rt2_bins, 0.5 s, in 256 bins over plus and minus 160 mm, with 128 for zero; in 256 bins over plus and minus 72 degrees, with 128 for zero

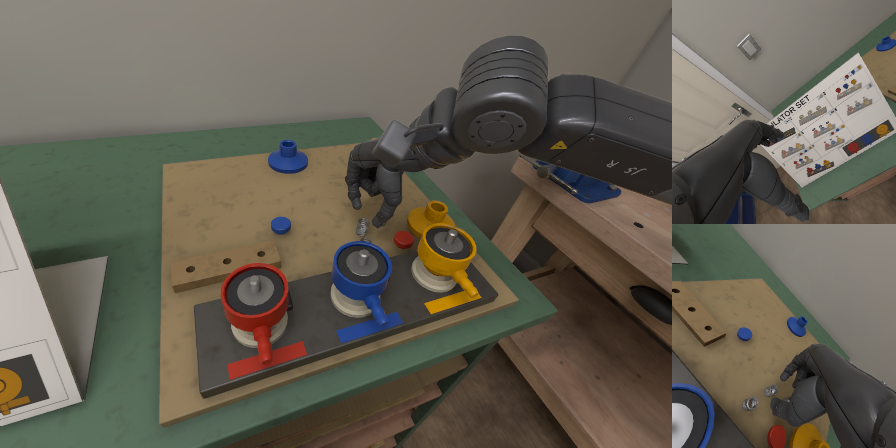R 495 -223 60, 0 0 -100, 96 28 0, 16, tips 15 25 124, 15 69 125, 6 43 74, -10 40 66, -21 39 59. L 329 401 333, 0 0 -100, -100 0 0, 96, tips 15 12 123, 21 -106 124, 4 -106 125, -13 -107 122, -28 -104 102. Base. Head -22 30. Camera 203 -33 345, 66 -32 -68, -36 -93 9

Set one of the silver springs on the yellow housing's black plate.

0 128 129 113 128 128 128 229 128 131 128 128 124 128 128 128 128 128 128 128 128 128 128 128 128 128 128 128 128 0 128 128 128 128 128 128 128 128 128 128 128 128 128 128 128 128 128 128 128 128
